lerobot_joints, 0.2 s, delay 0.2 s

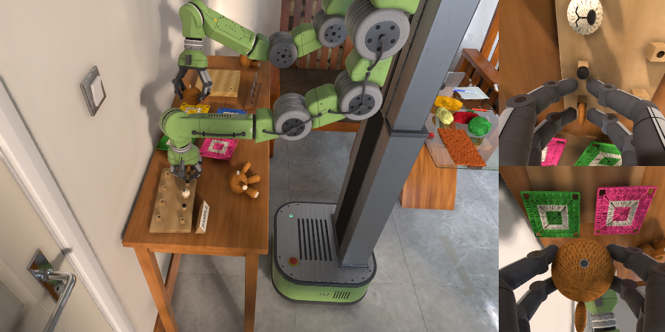R joints -7 8 44 68 147 145 -30, 553 -44 984, 5 40 -92, -98 17 2, 46, tips 19 -30 145, 18 32 145, -18 32 145, -18 -30 145. L joints 2 0 52 39 158 110 -34, 549 156 820, 2 -24 -97, 100 7 0, 7, tips 18 12 147, 18 -12 147, -18 -12 147, -18 13 146. Torso joints 752. Base. Camera 324 960 1643, 2 -72 -70, -100 -5 2
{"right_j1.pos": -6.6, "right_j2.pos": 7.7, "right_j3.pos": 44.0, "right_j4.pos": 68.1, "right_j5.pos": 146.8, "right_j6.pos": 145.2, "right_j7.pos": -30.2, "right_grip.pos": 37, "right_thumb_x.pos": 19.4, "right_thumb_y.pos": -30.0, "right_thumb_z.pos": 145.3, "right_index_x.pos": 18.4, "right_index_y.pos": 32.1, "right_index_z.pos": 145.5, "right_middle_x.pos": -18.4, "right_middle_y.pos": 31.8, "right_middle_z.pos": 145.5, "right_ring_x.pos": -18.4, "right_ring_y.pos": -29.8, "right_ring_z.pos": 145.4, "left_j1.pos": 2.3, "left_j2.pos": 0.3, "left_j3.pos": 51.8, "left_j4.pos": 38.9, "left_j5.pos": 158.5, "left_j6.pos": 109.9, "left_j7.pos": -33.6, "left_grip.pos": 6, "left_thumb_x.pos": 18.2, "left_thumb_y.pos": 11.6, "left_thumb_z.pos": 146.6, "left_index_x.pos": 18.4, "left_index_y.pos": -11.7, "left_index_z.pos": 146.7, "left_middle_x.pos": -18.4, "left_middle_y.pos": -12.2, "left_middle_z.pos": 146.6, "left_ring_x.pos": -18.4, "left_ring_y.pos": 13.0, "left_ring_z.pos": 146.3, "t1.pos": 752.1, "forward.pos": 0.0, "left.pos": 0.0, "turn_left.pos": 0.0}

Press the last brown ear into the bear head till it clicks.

{"right_j1.pos": -6.6, "right_j2.pos": 7.9, "right_j3.pos": 43.9, "right_j4.pos": 67.9, "right_j5.pos": 146.6, "right_j6.pos": 145.6, "right_j7.pos": -29.1, "right_grip.pos": 25, "right_thumb_x.pos": 17.7, "right_thumb_y.pos": 15.1, "right_thumb_z.pos": 120.5, "right_index_x.pos": 18.4, "right_index_y.pos": -29.0, "right_index_z.pos": 104.5, "right_middle_x.pos": -18.4, "right_middle_y.pos": -29.3, "right_middle_z.pos": 103.6, "right_ring_x.pos": -18.4, "right_ring_y.pos": 29.1, "right_ring_z.pos": 104.6, "left_j1.pos": 2.3, "left_j2.pos": 0.4, "left_j3.pos": 51.9, "left_j4.pos": 38.9, "left_j5.pos": 158.5, "left_j6.pos": 110.0, "left_j7.pos": -33.6, "left_grip.pos": 6, "left_thumb_x.pos": 18.2, "left_thumb_y.pos": 12.0, "left_thumb_z.pos": 146.4, "left_index_x.pos": 18.4, "left_index_y.pos": -11.8, "left_index_z.pos": 146.5, "left_middle_x.pos": -18.4, "left_middle_y.pos": -11.0, "left_middle_z.pos": 146.7, "left_ring_x.pos": -18.4, "left_ring_y.pos": 11.6, "left_ring_z.pos": 146.2, "t1.pos": 752.1, "forward.pos": 0.0, "left.pos": 0.0, "turn_left.pos": 0.0}
